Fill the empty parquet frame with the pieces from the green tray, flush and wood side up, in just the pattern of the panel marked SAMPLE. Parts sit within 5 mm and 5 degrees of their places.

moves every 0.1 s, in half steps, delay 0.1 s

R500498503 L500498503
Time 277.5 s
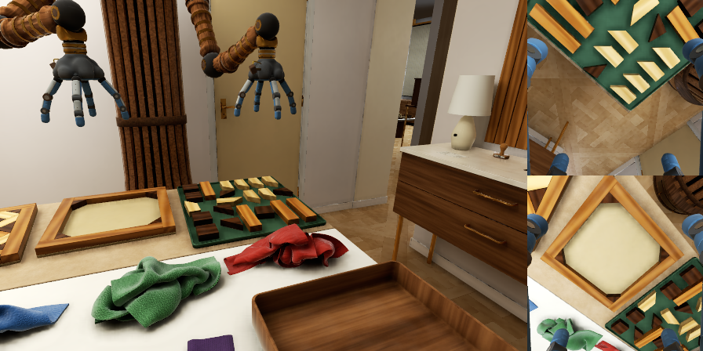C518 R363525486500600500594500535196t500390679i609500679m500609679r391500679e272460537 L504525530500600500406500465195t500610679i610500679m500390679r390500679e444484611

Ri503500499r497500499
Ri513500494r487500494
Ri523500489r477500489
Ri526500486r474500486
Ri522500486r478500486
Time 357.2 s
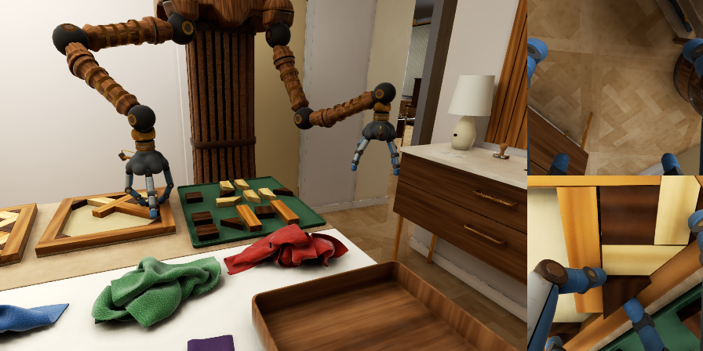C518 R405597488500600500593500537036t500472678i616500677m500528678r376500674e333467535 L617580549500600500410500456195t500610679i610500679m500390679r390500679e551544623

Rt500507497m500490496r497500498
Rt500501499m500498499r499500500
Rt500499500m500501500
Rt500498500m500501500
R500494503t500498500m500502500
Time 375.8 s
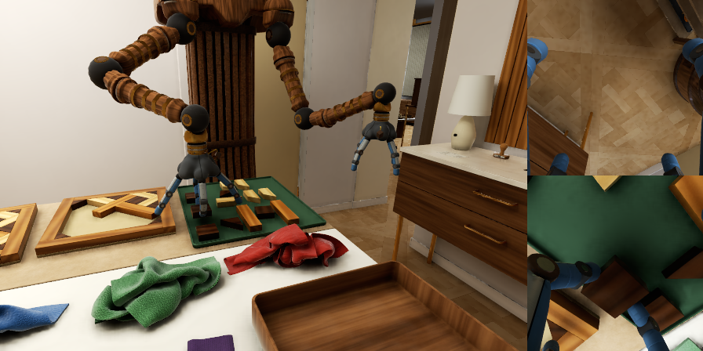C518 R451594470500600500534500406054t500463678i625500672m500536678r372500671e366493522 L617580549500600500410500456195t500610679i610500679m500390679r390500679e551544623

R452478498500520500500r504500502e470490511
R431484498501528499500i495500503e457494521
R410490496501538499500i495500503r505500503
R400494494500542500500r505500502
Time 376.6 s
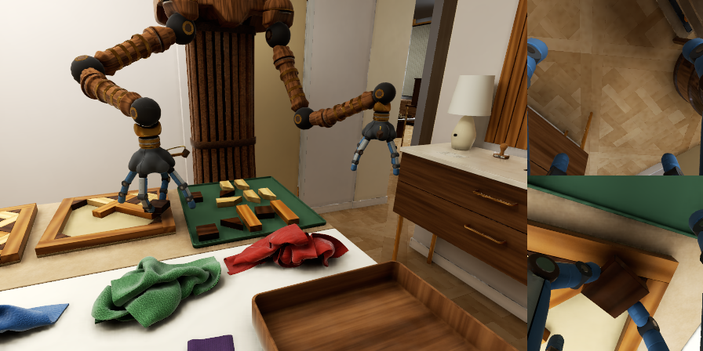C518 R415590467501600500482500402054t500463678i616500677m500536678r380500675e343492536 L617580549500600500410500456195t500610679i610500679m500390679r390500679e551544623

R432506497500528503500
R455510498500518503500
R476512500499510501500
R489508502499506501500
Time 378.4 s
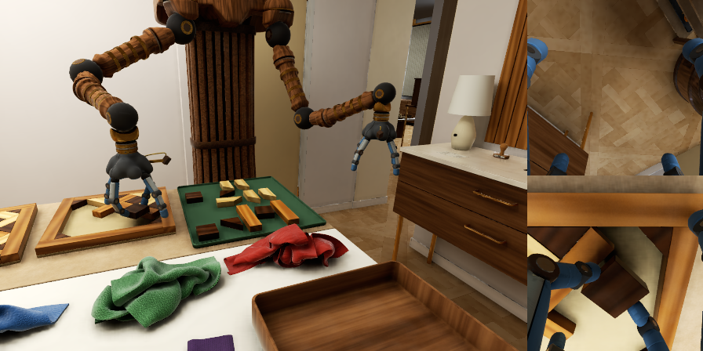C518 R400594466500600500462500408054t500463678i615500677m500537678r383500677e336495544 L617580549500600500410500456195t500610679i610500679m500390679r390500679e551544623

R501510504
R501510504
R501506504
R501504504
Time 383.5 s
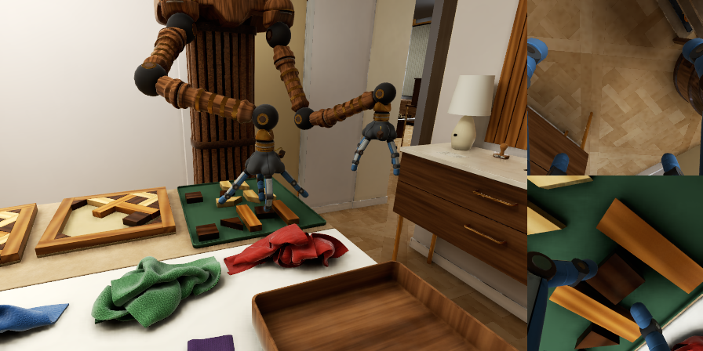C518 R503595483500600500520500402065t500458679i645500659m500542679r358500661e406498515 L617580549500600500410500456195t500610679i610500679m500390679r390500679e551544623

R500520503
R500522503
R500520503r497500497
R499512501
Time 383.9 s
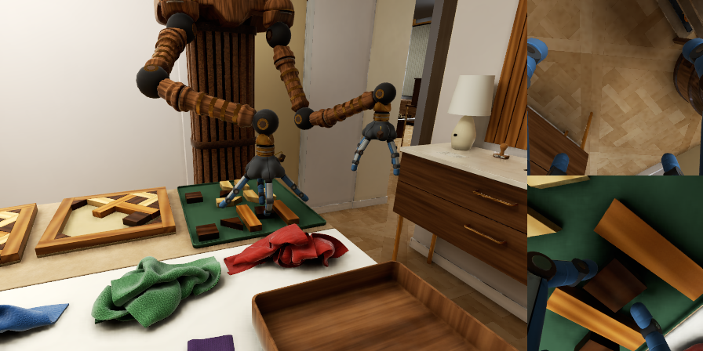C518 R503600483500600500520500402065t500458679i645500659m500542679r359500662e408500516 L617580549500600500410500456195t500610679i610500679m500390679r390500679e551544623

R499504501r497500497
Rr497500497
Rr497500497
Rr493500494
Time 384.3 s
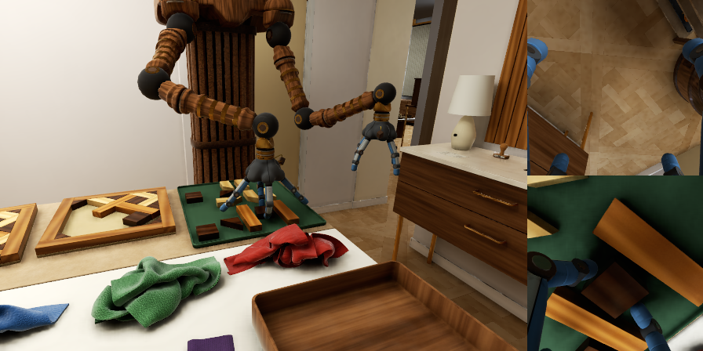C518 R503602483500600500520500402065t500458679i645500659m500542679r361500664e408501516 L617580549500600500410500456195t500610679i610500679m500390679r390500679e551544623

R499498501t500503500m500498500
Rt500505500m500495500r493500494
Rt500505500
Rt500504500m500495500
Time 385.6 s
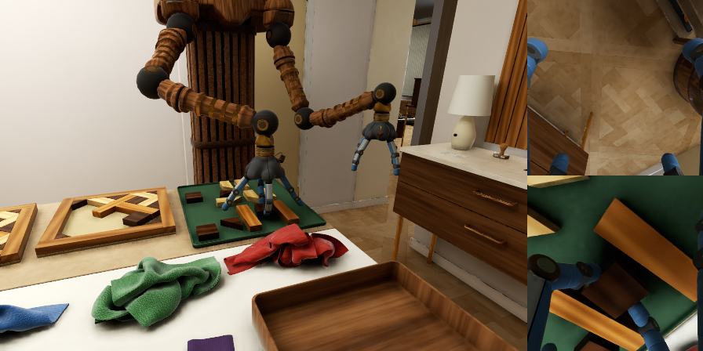C518 R503599483500600500520500402054t500464678i627500672m500537678r368500669e407500516 L617580549500600500410500456195t500610679i610500679m500390679r390500679e551544623

R487466501
R476472500500502500500i503500498r506500503
R460476498501506499500
R441482497503508500500r505500502
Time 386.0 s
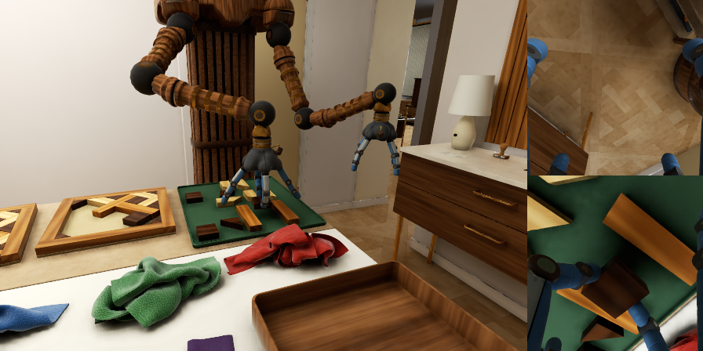C518 R499592483500600499519499402054t500464678i626500673m500537678r376500674e403497514 L617580549500600500410500456195t500610679i610500679m500390679r390500679e551544623

R418488496501512501500r505500502e436498507
R402494497500514500500e417496513
R395496495500514500500i502500498r504500502e413500520
R393498495501514501500e417500525
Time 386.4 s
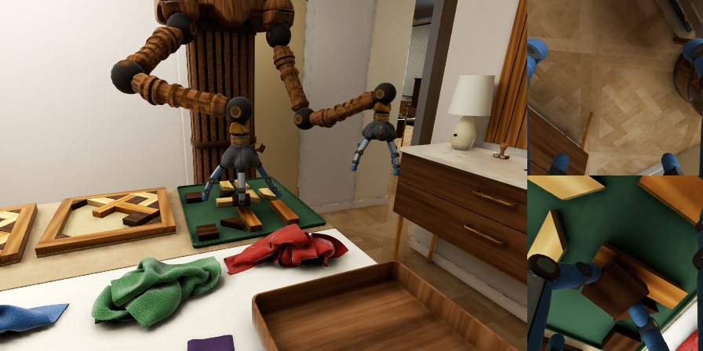C518 R477590482500600499508499400054t500464678i626500673m500537678r382500676e381496518 L617580549500600500410500456195t500610679i610500679m500390679r390500679e551544623

R393498495501514501500e418500529
R393498495501516501500e419498533
R391498497501516501500e423496535
R393498495501516501500e426494538
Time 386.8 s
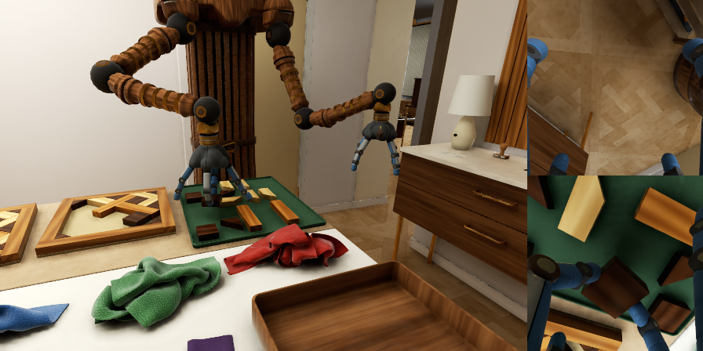C518 R456590480500600500498500400054t500464678i623500675m500537678r384500677e366496524 L617580549500600500410500456195t500610679i610500679m500390679r390500679e551544623

R393500495501514501500e430494539
R393498495500514500500e434492541
R393496495500516500500e436490542
R391498497501516501500e441492543
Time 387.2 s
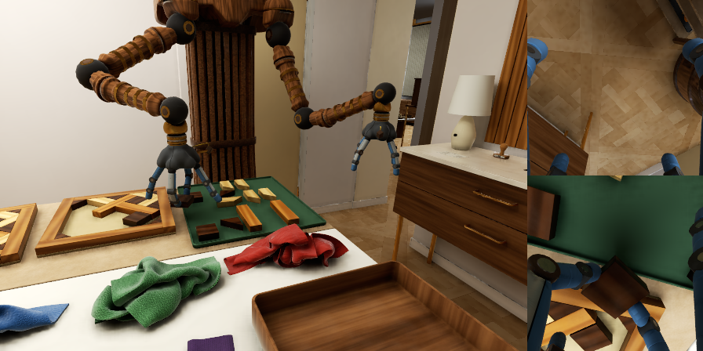C518 R432590479501600500487500401054t500464678i623500675m500537678r384500677e348495534 L617580549500600500410500456195t500610679i610500679m500390679r390500679e551544623

R393498495501514501500e447492543
R393498495500514503500e450490543
R393498495500516503500e454488542
R395498495500516500500e459488541
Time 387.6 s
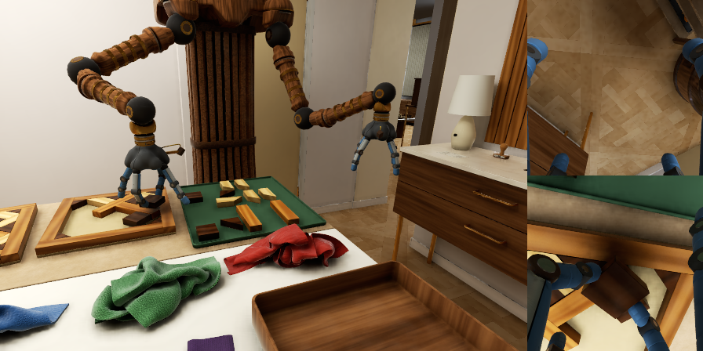C518 R407590477500600500475500403054t500464678i623500675m500537678r384500677e334493545 L617580549500600500410500456195t500610679i610500679m500390679r390500679e551544622

R400498497500514500500
R409502499501512501500
R425504498500510503500
R443508497499508501500
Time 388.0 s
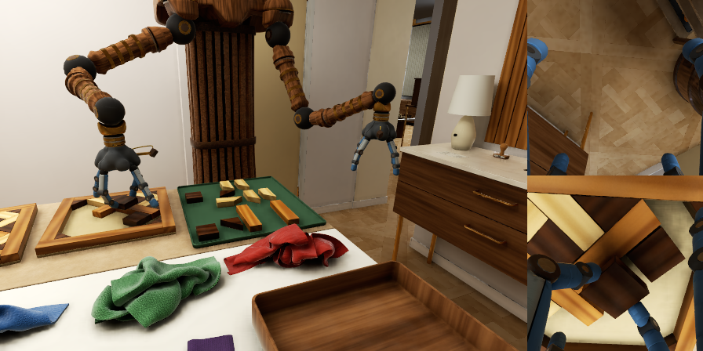C518 R384591476500600500464500407054t500464678i623500675m500537678r384500677e324491556 L617580549500600500410500456195t500610679i610500679m500390679r390500679e551544623

R465510500499506501500e494500508
R480510502
R491506502
hold
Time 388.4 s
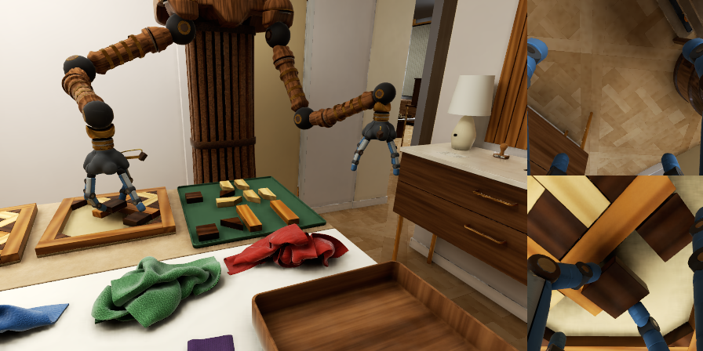C518 R378594475500600500462500408054t500464678i623500675m500537678r384500677e323491558 L617580549500600500410500456195t500610679i610500679m500390679r390500679e551544622

hold
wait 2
R503496503
hold
R503496503
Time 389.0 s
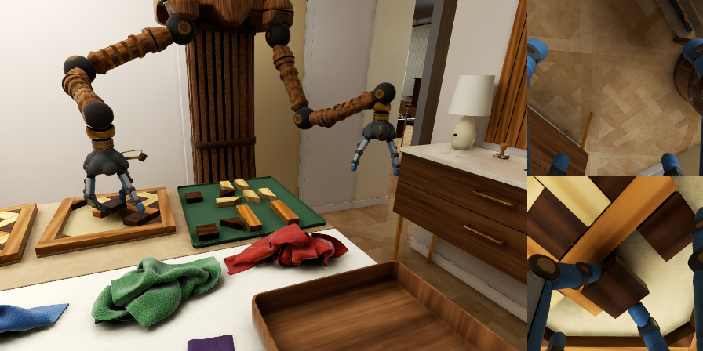C518 R378594475500600500462500408054t500464678i623500675m500537678r384500677e323491558 L617580549500600500410500456195t500610679i610500679m500390679r390500679e551544622

hold
hold
hold
R500502503
R500508503
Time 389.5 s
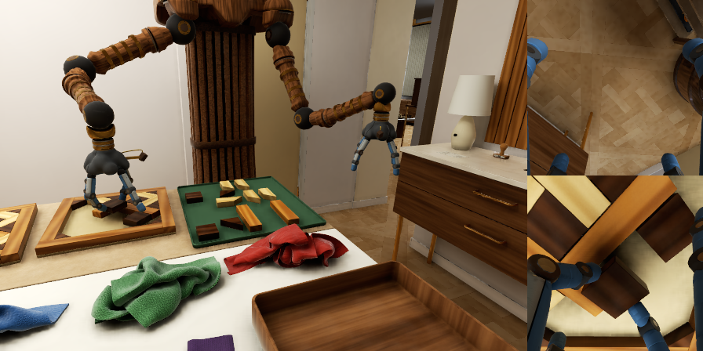C518 R378594475500600500462500408054t500464678i623500675m500537678r384500677e323491558 L617580549500600500410500456195t500610679i610500679m500390679r390500679e551544622

R501510501
R501510501
R500506506
R500504508
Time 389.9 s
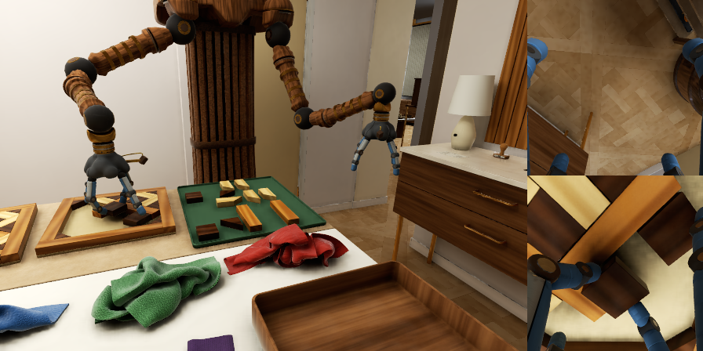C518 R378597475500600500462500408054t500464678i623500675m500537678r384500677e324493558 L617580549500600500410500456195t500610679i610500679m500390679r390500679e551544622

R500500508500502500500
R498498507
hold
hold
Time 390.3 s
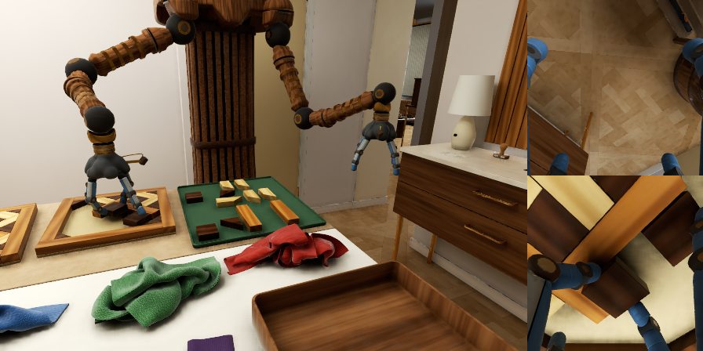C518 R378597476500600500461500408054t500464678i623500675m500537678r384500677e323493559 L617580549500600500410500456195t500610679i610500679m500390679r390500679e551544622

hold
R503500503t500506498i503500498m500491497
Rt500501500i501500500m500499500
R500498503t500499500m500501500
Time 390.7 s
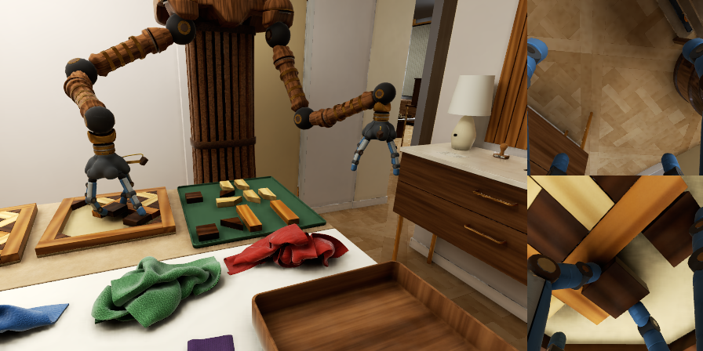C518 R378598476500600500461500408055t500463678i622500675m500538679r384500677e323493559 L617580549500600500410500456195t500610679i610500679m500390679r390500679e551544622

R500492503t500498500m500501500
R500486503t500498499m500502499
R503482503t500497499i501500499r498500499
R511480506500498500500t500497500i509500494m500502500r488500494
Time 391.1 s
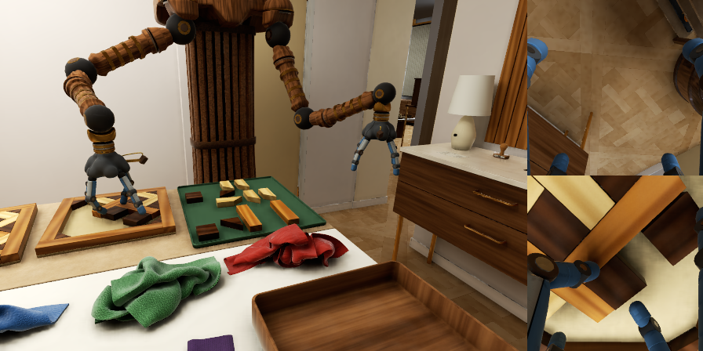C518 R378595477500600500461500408060t500461678i623500675m500540678r384500677e323493559 L617580549500600500410500456195t500610679i610500679m500390679r390500679e551544622

R524480508500494500500i513500491r483500491e502490490
R543482515500490500500i514500490m500502501r483500490e508492482
R561486520500488500500i513500490r484500489e514496477
R584492526500484500500i511500491r487500490e523504471
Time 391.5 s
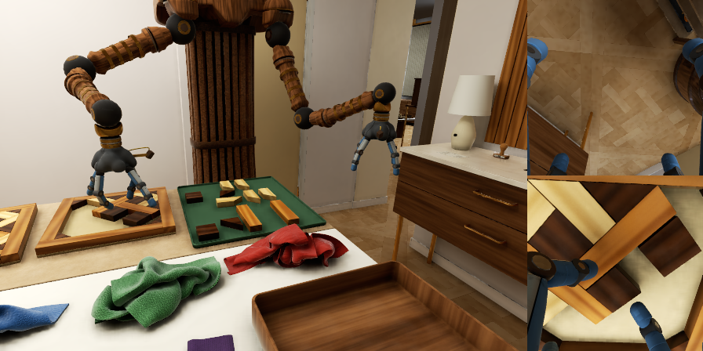C518 R385592479500600500466500406064t500459678i635500666m500541679r367500668e323491558 L617580549500600500410500456195t500610679i610500679m500390679r390500679e551544622

R599494531500480500500i508500493r489500491e530510465
R610496535500476500500i505500496e539512456
R612498536501476499500e545514454
R612498536501478499500i501500499e550514451
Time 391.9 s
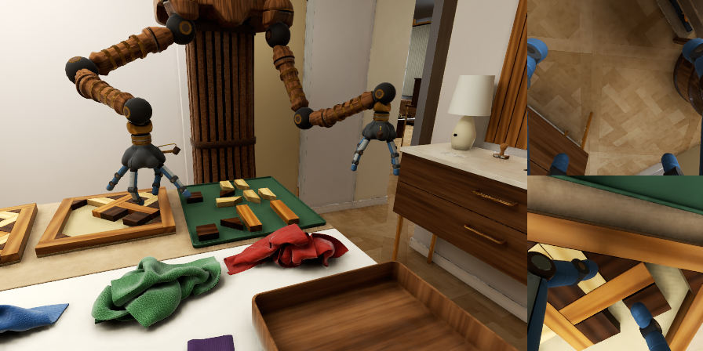C518 R407591485500600500482500402064t500459678i646500658m500542679r355500658e329492551 L617580549500600500410500456195t500610679i610500679m500390679r390500679e551544622

R613498535500476500500e555516450
R613498535500476500500e562516449
R613498538500478500500e567516449
R612496536499476499500e572514451
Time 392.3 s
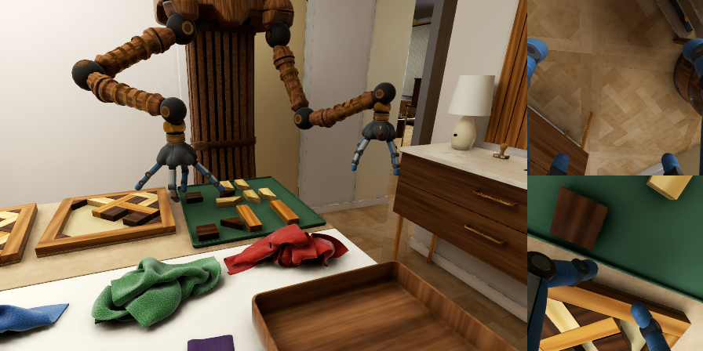C518 R432592493499600500500500400064t500459678i645500658m500542679r355500658e341496540 L617580549500600500410500456195t500610679i610500679m500390679r390500679e551544622

R613498535499476499500e577514451
R606500533501478499500e580516454
R598502533501480499500e577516462
R579506528499484499500e565512470
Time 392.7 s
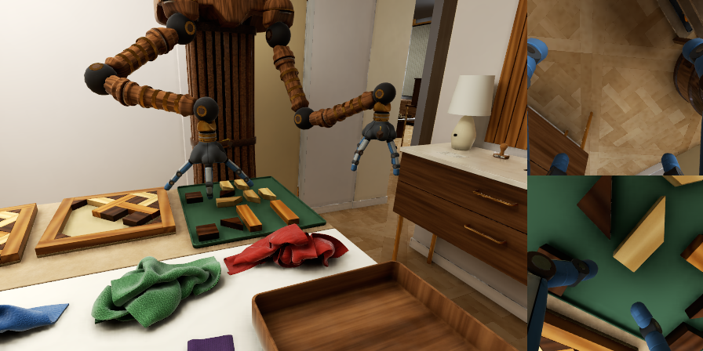C518 R457592500499600501518501402064t500459678i646500658m500542679r355500658e357499530 L617580549500600500410500456195t500610679i610500679m500390679r390500679e551544623

R559510520499488499500
R536514513499492499500
R521514508499496499500
R508508506
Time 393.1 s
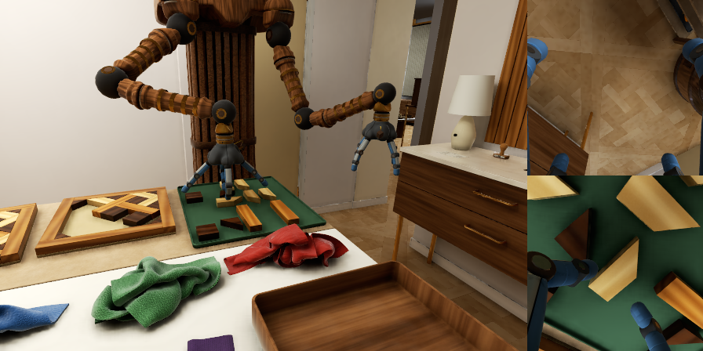C518 R468595504500600500526500403064t500459678i646500658m500542679r355500658e368501525 L617580549500600500410500457195t500610679i610500679m500390679r390500679e551544623

hold
R499498501
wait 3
R499500501
hold
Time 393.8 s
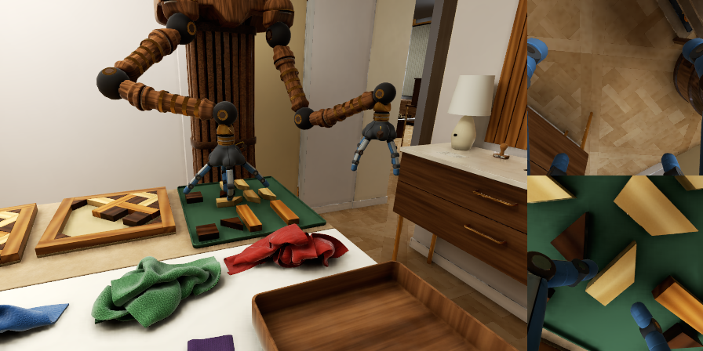C518 R469595504500600500526500403064t500459678i646500658m500542679r355500658e369502525 L617580549500600500410500456195t500610679i610500679m500390679r390500679e551544623

R499498501
hold
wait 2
R500500503t500505501m500494500
R500502503t500509501
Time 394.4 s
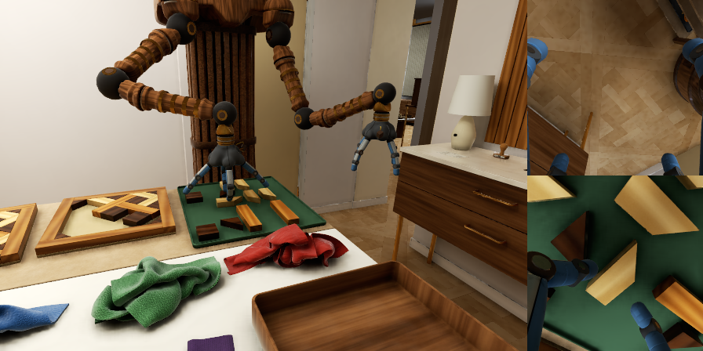C518 R469596504500600500526500403063t500459679i646500658m500542679r355500658e369502525 L617580549500600500410500456195t500610679i610500679m500390679r390500679e551544623

R500504503t500504500
Rt500505500m500494500
R499502501500498500500t500503499m500496499
R499504501t500507497i496500504m500491496r504500503
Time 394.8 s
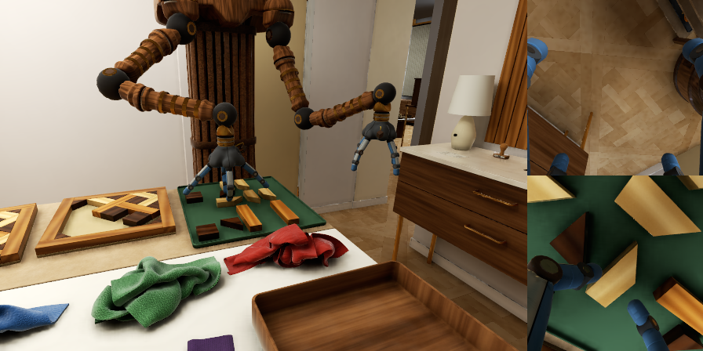C518 R469597504500600500527500404048t500467679i646500658m500534679r355500658e369502526 L617580549500600500410500456195t500610679i610500679m500390679r390500679e551544623

R500504503t500502499i501500500m500497499r499500500
R500504503t500504498i497500502m500493497r502500502
R501512501t500498502i501500498m500502502r497500498
R501520501t500501500i500500499m500498500r500500501
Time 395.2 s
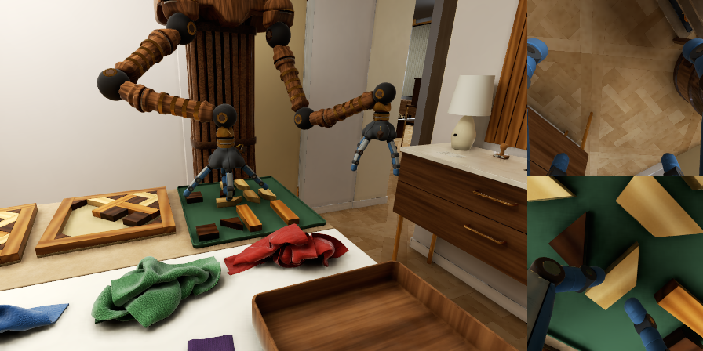C518 R469598504500600500527500404039t500471677i643500661m500529677r356500659e369503526 L617580549500600500410500456195t500610679i610500679m500390679r390500679e551544623

R500518503t500497501i505500495m500504502r499500499
R500512503t500498501i508500493
Rt500498501
Ri505500496r499500499
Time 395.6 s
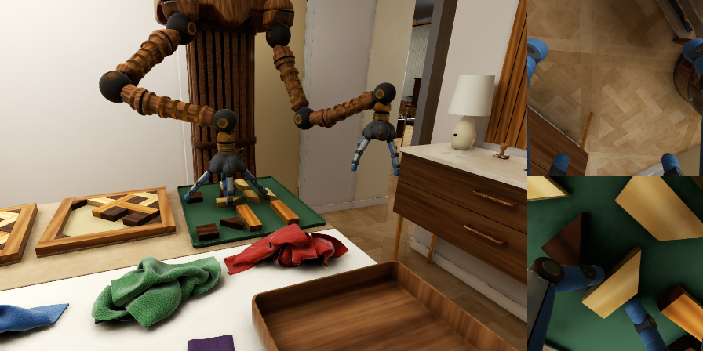C518 R469602504500600500527500404044t500468679i643500661m500531678r355500658e370505527 L617580549500600500410500456195t500610679i610500679m500390679r390500679e551544623

hold
R499498501
Rt500503500m500498500
Rt500505500m500496500
Rt500505500
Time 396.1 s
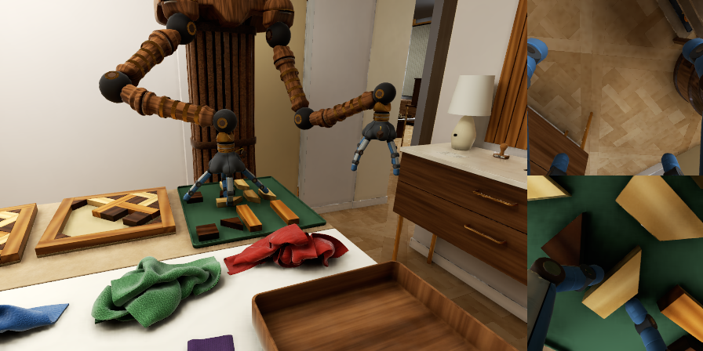C518 R469602504500600500527500404043t500469679i646500658m500531678r354500658e370505527 L617580549500600500410500456195t500610679i610500679m500390679r390500679e551544623

Rt500504500m500496500
Rt500502499m500498499
Rt500506497i498500502m500491496r504500504
Rt500510494i494500505m500485492r507500506
Rt500511494i492500506m500483492r508500506
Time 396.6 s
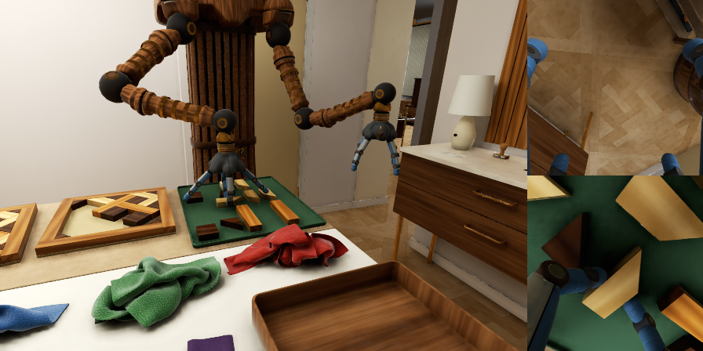C518 R469602504500600500527500404036t500473679i646500658m500529678r354500658e370505527 L617580549500600500410500456195t500610679i610500679m500390679r390500679e551544623

Ri492500506r508500506
R500490503i492500506r508500506
R500480503i492500506r508500505
R500470500i492500505r508500505e501482489
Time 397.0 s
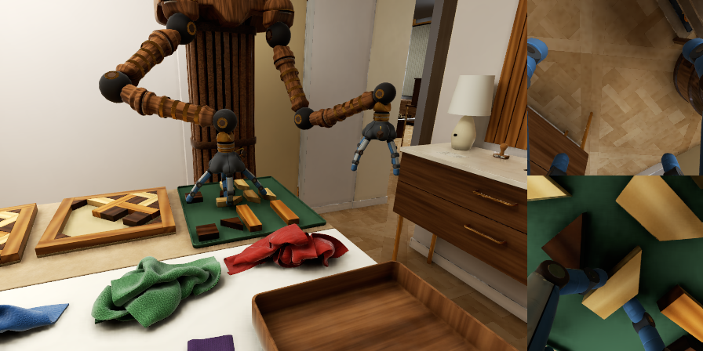C518 R469601504500600500527500404034t500474678i636500665m500527678r364500665e370505527 L617580549500600500410500456195t500610679i610500679m500390679r390500679e551544623

R500464500i492500505r508500505
R492466497500496500500i492500505r508500505
R479472489500492500500i492500505r508500505
R464476476501484501500i492500504r509500504
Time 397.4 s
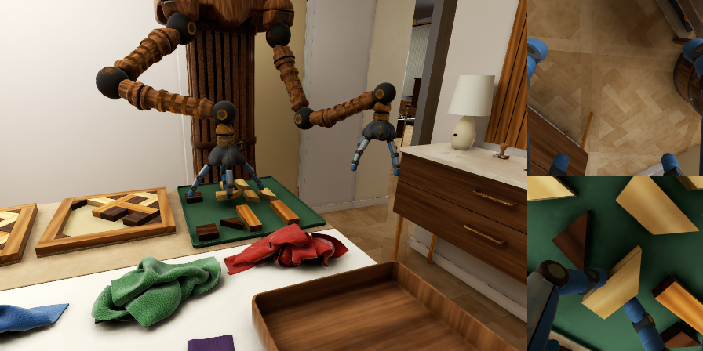C518 R467594503500600500529500404034t500474678i626500672m500527678r375500673e367500525 L617580549500600500410500456195t500610679i610500679m500390679r390500679e551544623

R448482464501476501500
R430488450500468500500r505500502e459458500
R416492441500462500500i496500502r503500501e453454502
R408494435500458500500e455454504
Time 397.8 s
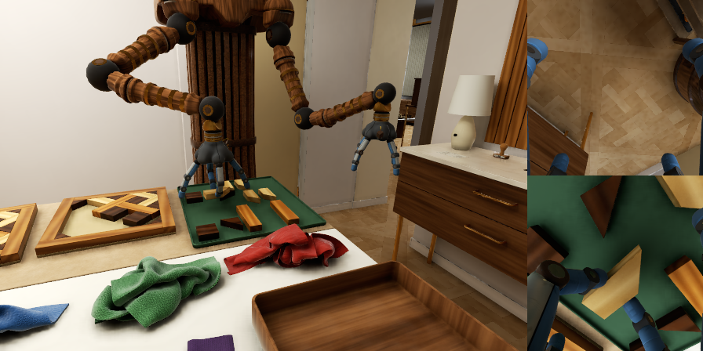C518 R457591495500600500545500411034t500474678i619500676m500527678r383500676e360493525 L617580549500600500410500456195t500610679i610500679m500390679r390500679e551544623

R407496434500456500500e459458505
R405498432500456500500e463460507
R407498434500456500500e470464506
R411498438500458500500e477472505
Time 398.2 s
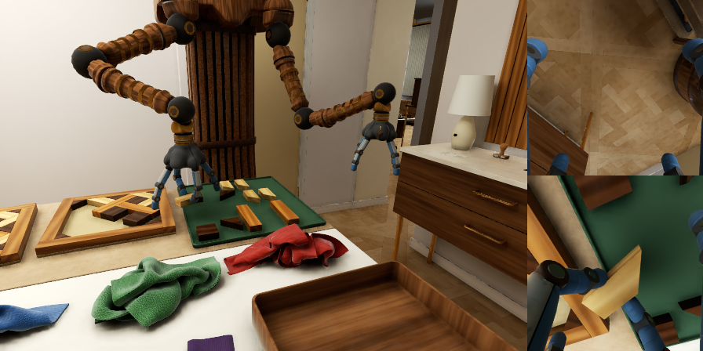C518 R436590480500600500572500431034t500474678i616500677m500527678r385500677e350483527 L617580549500600500410500456195t500610679i610500679m500390679r390500679e551544623

R419500444500462500500e484480504
R433504453499470501500
R452508465499478501500
R470512482499486501500
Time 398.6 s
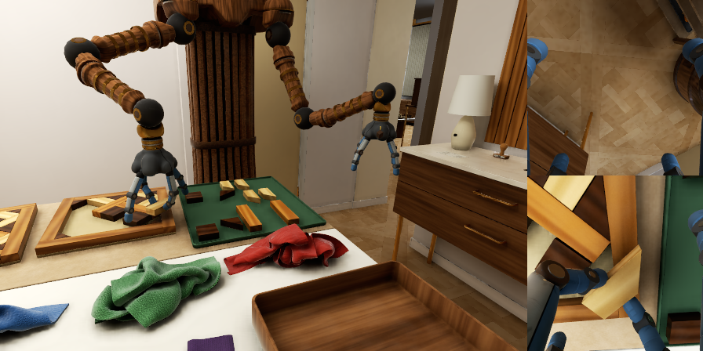C518 R417591466500600501590500456034t500474678i616500677m500527678r385500677e345479529 L617580549500600500410500456195t500610679i610500679m500390679r390500679e551544623

R483510491499492501500
R494506497499496501500
hold
hold
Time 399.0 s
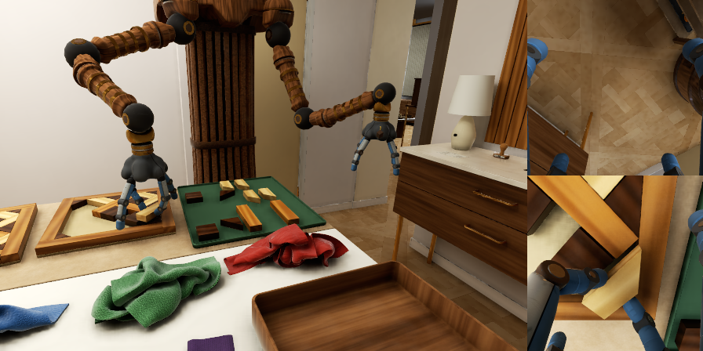C518 R413594463500600501592500462034t500474678i616500677m500527678r385500677e345479529 L617580549500600500410500456195t500610679i610500679m500390679r390500679e551544623

R500496503
hold
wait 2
R503496503
hold
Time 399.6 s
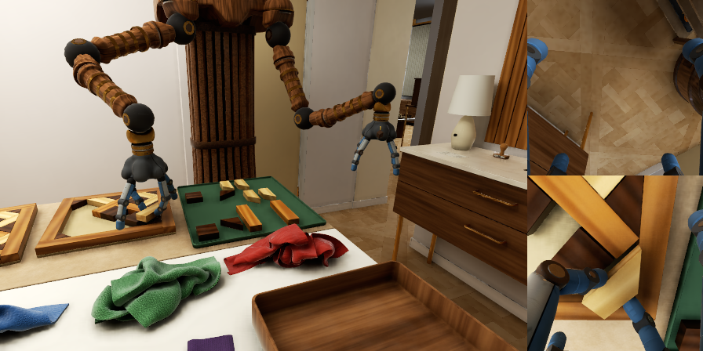C518 R413594463500600500592500462034t500474678i616500677m500527678r385500677e345479529 L617580549500600500410500456195t500610679i610500679m500390679r390500679e551544623

hold
hold
R498500504496500493500
R494504505491500481500
R490504507490500477500
